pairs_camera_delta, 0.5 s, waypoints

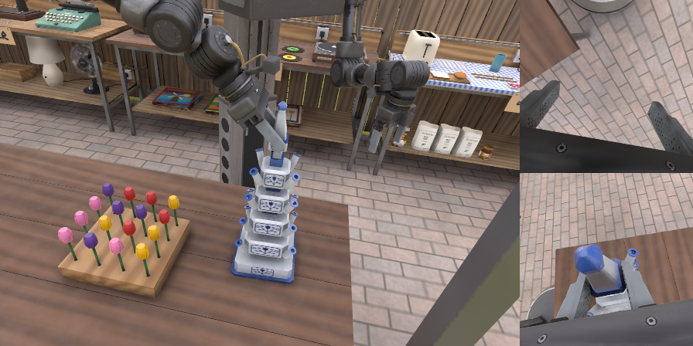R 40 -71 653, 61 68 40, -13 58 -81, 38. L 378 -91 961, -7 81 59, 82 -30 50, 110. Camera 691, 7 -81 -59

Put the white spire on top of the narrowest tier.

R: position x=+1 y=+10 z=+8 grip=-10 | L: position x=+0 y=+0 z=+0 rotation rx=+0.0 ry=-0.1 rz=+0.0
